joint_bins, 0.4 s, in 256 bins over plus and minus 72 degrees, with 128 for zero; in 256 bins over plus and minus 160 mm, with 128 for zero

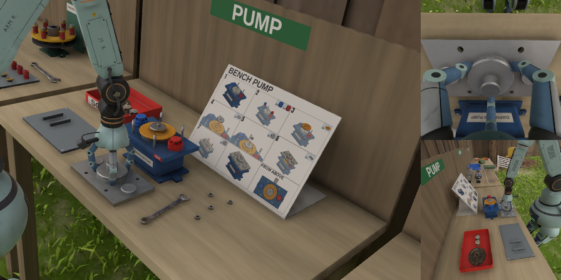R joints 15 20 138 7 15 -81, 299 -83 27, 1 0 -100, 50 87 0, 76, tips 0 -46 146, 38 22 146, -41 24 146. Torso joints 287. Base. Camera -324 -1022 758, 64 60 -48, 73 -68 12

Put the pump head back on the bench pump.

128 119 128 125 137 131 109 128 128 128 128 128 128 128 128 128 128 128 128 128
